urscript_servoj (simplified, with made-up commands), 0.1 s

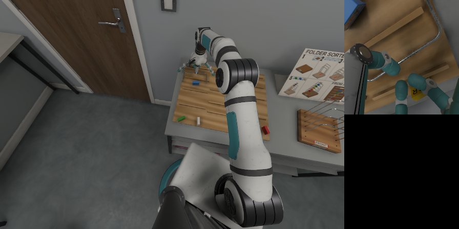R joints -34 63 52 -1 63 14, 663 406 43, 3 1 -100, 93 36 4, 17, tips 0 -17 133, 113 -37 129, 10 13 133, -10 13 133, -113 -37 129. Torso joints 641. Base. Camera -4 219 765, 37 21 -91, 49 -87 0
servoj([-0.5958, 1.1055, 0.9009, -0.0131, 1.0989, 0.2363])
rq_move(227)
set_thumb([0.000, -0.017, 0.133])
set_index([0.113, -0.037, 0.129])
set_middle([0.010, 0.013, 0.133])
set_ring([-0.010, 0.013, 0.133])
set_little([-0.113, -0.037, 0.129])
set_torso([0.641])
set_base([0.000, 0.000, 0.0000])

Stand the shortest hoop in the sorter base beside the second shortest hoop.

servoj([-0.5964, 1.1065, 0.9054, -0.0135, 1.0930, 0.2371])
set_thumb([0.000, -0.017, 0.132])
set_index([0.113, -0.036, 0.129])
set_ring([-0.010, 0.012, 0.133])
